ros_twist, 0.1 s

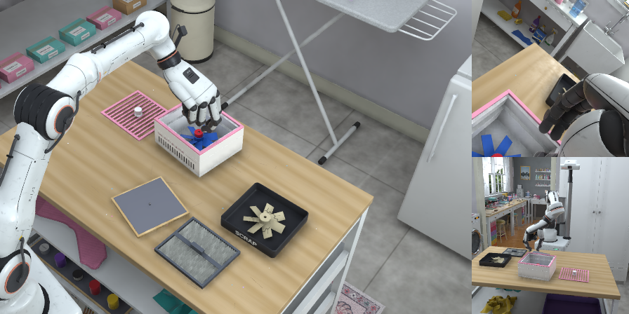R 723 98 154, 1 -1 -100, 26 -97 1, 28, tips 22 42 177, 34 90 178, 9 92 178, -14 58 89, -31 56 79. Base. Camera -117 -863 1318, 50 49 -71, 73 -68 6

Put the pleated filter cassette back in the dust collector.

twist: {linear: {x: -0.129, y: -0.148, z: 0.003}, angular: {x: 0.01, y: 0.01, z: 0.68}}
gripper: {position: 0.029}
thumb: {thumb_x: 0.000, thumb_y: 0.000, thumb_z: 0.000}
index: {index_x: 0.000, index_y: 0.000, index_z: 0.000}
middle: {middle_x: 0.000, middle_y: -0.010, middle_z: -0.010}
ring: {ring_x: 0.000, ring_y: 0.002, ring_z: 0.016}
little: {little_x: 0.000, little_y: 0.000, little_z: 0.000}
cmd_vel: {linear: {x: 0.000, y: 0.000}, angular: {z: 0.00}}
